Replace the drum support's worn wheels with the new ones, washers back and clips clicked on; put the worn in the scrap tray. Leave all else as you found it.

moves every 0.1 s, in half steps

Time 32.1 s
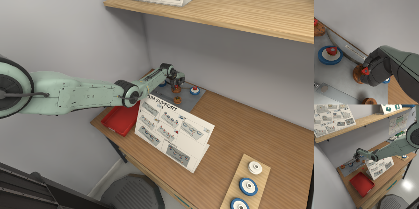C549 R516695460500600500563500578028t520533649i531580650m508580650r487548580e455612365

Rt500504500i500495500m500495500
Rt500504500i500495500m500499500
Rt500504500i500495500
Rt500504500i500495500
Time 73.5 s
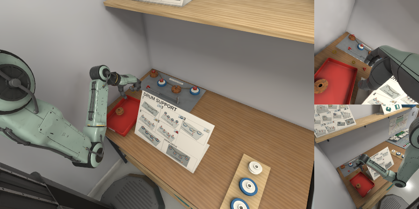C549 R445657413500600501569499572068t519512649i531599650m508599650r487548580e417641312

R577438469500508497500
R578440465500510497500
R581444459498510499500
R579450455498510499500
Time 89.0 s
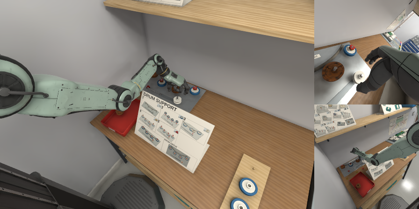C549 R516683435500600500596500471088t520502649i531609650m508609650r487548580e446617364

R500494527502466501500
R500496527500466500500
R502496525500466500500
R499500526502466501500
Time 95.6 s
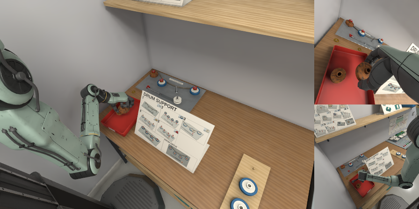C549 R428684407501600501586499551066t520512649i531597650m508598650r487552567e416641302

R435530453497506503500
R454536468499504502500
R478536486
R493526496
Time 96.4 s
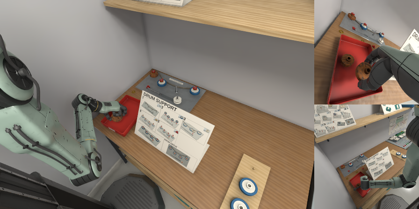C549 R416692398500600500588500547066t520512649i531597650m508598650r487552567e418641298

R500532500
R500542500
R500542500
R498538499
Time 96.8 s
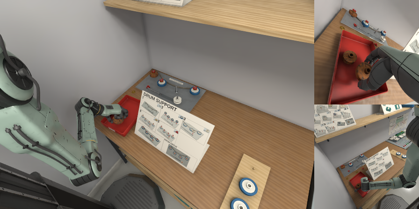C549 R416700398500600500588500547066t520512649i531597650m508598650r487552567e418641298

R498532499
R500518500
hold
hold
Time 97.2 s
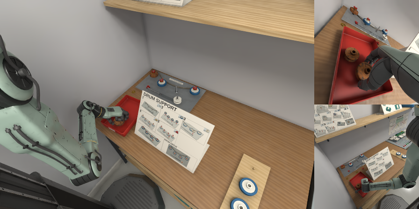C549 R415705398500600500588500547066t520512649i531597650m508598650r487552567e418641298

Rt500512499i500494500m500494499
Rt500504500i500498500m500498500
Rt500499500i500501500m500501500
hold
Ri500501500m500501500
Rt500499500i500501500m500501500
Rt500497500i500503500m500503500
Rt500493500i500507500m500507500r500498503
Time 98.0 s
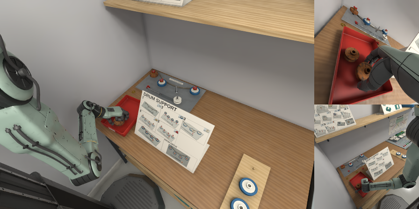C549 R415705398500600500588500547074t520508649i531601650m508602650r487552567e418641298

Rt500492500i500510500m500509500r500497507
Rt500495500r500497508
Rt500499500r500499507
Rr500500505
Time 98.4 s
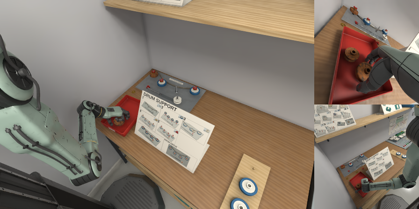C549 R415705398500600500588500547088t520502649i531609650m508609650r487549577e418641298

hold
Rr500500502
R500496500
R500484500
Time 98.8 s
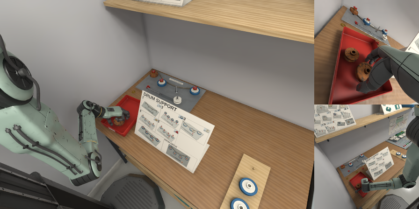C549 R415704398500600500588500547087t520503649i531609650m508609650r487549579e418641298

R500470500
R500458500
R501448498
R507436495499502502500
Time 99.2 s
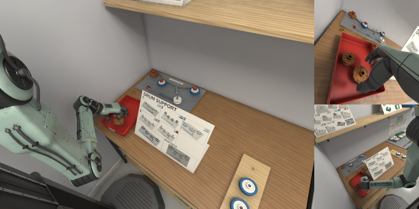C549 R416696398500600500588500547087t520503649i531609650m508609650r487549579e418641298

R516426490499506502500
R529418485497508503500
R538414478497510503500
R548416473496510505500
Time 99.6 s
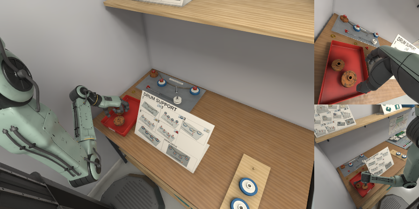C549 R421678394498600500591502542087t520503649i531609650m508609650r487549579e418641297

R556422467496510505500
R564430460496508507500
R569440457496508507500
R572454454495508506500
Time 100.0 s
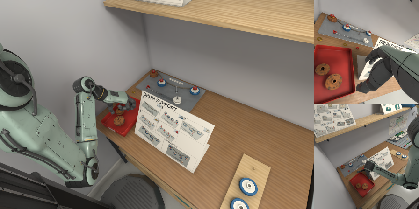C549 R435662386491600498593509536087t520503649i531609650m508609650r487549579e416641295

R572466454493506508500
R569476454495504509500
R568484456496502507500
R566490454496502505500
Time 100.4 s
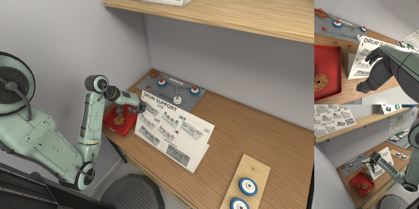C549 R451656374483598495593517533087t520503649i531609650m508609650r487549579e413641294

R564492455496502505500
R562496456496502505500
R562498456497502503500
R562500453497502503500
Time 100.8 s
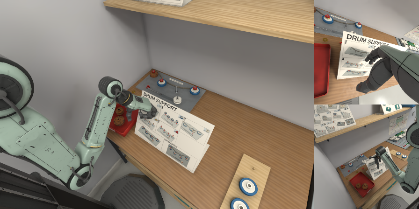C549 R463655365479598493592522531087t520503649i531609650m508609650r487549579e410641296

R562502451497502503500
R563504446497502503500
R563506443499502502500
R564508442499502502500
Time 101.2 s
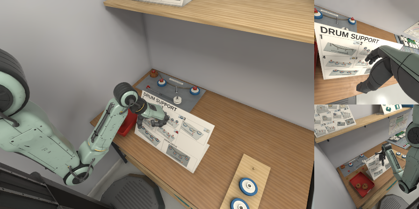C549 R479656352476597493592525530087t520503649i531609650m508609650r487549579e409641299

R565510438
R566512433498502499500
R569514430
R570514429498502496500
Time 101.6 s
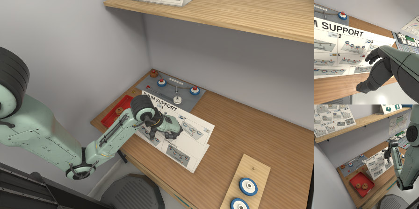C549 R494659337475597493592526529087t520503649i531609650m508609650r487549579e412641304

R569516427
R569520427500504494500
R570522429500504494500
R571522432498504493500
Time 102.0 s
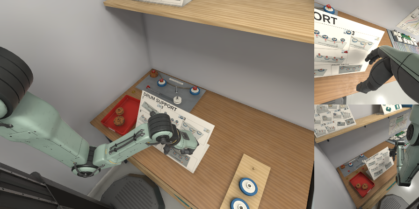C549 R509663321477597495593523527087t520503649i531609650m508609650r487549579e419641305

R572522433499504492500
R574524434499504492500
R574528434499504492500
R575528435501504490500
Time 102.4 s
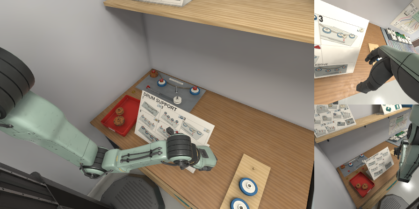C549 R525669306482598496595518525087t520503649i531609650m508609650r487549579e428641304

R574528437501506490500
R574530437501506490500
R575532438501506490500
R574532440501506487500
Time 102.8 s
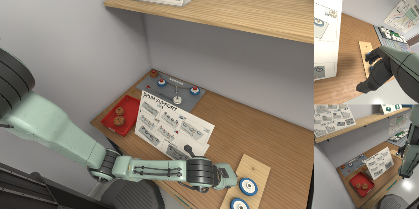C549 R542675292488599498597512521087t520503649i531609650m508609650r487549579e439639300

R574534440501506487500
R573536441501506490500
R573538441501506490500
R570542444499506489500
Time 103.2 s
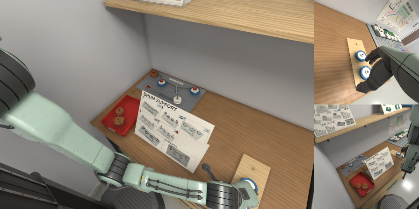C549 R558684278495600500598505517087t520503649i531609650m508609650r487549579e450635295

R561546452499506489500
R546546466499506492500
R526540480500504494500
R510530495
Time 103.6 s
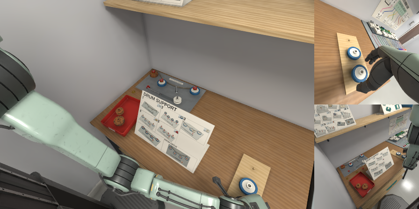C549 R567693271499600500599501514087t520503649i531609650m508609650r487549579e457632290

R503516503
hold
hold
hold
hold
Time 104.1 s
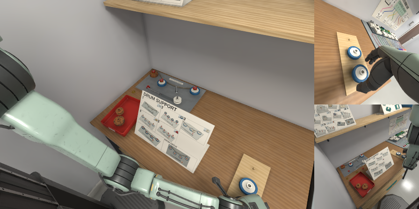C549 R567694271500600500599500514087t520503649i531609650m508609650r487549579e457632291

R503512503
R506524505
R506532505
R503532503
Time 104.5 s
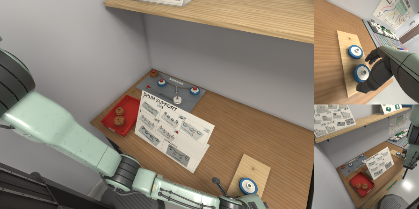C549 R568697272499600500599501514087t520503649i531610650m508609650r487549579e458631291

R500530500
R498526499
R498516499
hold
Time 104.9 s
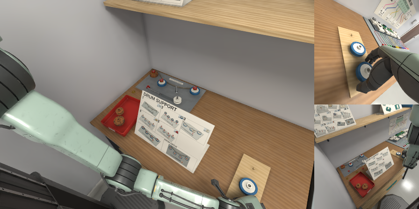C549 R568704272499600500599501514087t520503649i531609650m508609650r487549579e459631290

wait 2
Rt500502500i500497500m500497500
Rt500504500i500495500m500495500
Ri500495500m500495500
Rt500504500i500495500m500495500
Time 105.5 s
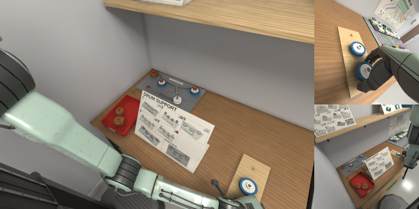C549 R568704272500600500599500514079t520506649i531604650m508605650r487549579e459631290

Rt500503500i500495500m500495500
Rt500503500i500495500m500495500
Rt499503500i500495500m500495500
Rt499504500i500495500m500495500
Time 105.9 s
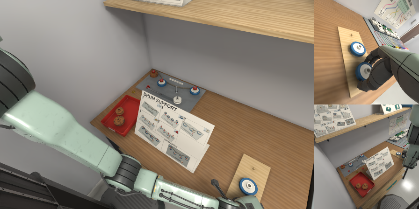C549 R568704272500600500599500514071t520509649i531599650m508600650r487549579e459631290

Ri499500500m500500499
Rt500502500i500499500m500499499
Rt501507500i500496500m500495499r500500498
Rt501513499i500492499m500492499r500500496
